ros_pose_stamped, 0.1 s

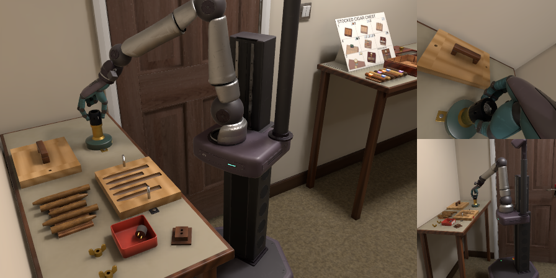R 319 -393 116, 0 1 -100, 73 -68 -1, 34, tips 16 23 124, 24 72 125, 5 71 125, -10 42 57, -22 41 51. Base. Camera 1079 676 674, -71 -53 -47, -59 80 -1
pose: {position: {x: 0.3193, y: -0.3930, z: 0.1157}, orientation: {x: -0.918, y: -0.397, z: 0.000, w: 0.003}}
gripper: {position: 0.0336}
thumb: {thumb_x: 0.0158, thumb_y: 0.0226, thumb_z: 0.1242}
index: {index_x: 0.0239, index_y: 0.0716, index_z: 0.1252}
middle: {middle_x: 0.0054, middle_y: 0.0709, middle_z: 0.1248}
ring: {ring_x: -0.0098, ring_y: 0.0417, ring_z: 0.0566}
little: {little_x: -0.0218, little_y: 0.0415, little_z: 0.0511}
base: {forward: 0.0000, left: 0.0000, turn_left: 0.000}

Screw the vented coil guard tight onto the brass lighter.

pose: {position: {x: 0.3197, y: -0.3923, z: 0.1163}, orientation: {x: -0.966, y: -0.257, z: 0.003, w: 0.001}}
gripper: {position: 0.0187}
thumb: {thumb_x: 0.0185, thumb_y: 0.0551, thumb_z: 0.1128}
index: {index_x: 0.0220, index_y: 0.0537, index_z: 0.1203}
middle: {middle_x: 0.0054, middle_y: 0.0545, middle_z: 0.1189}
ring: {ring_x: -0.0106, ring_y: 0.0423, ring_z: 0.0559}
little: {little_x: -0.0215, little_y: 0.0415, little_z: 0.0510}
base: {forward: -0.0001, left: 0.0001, turn_left: 0.000}
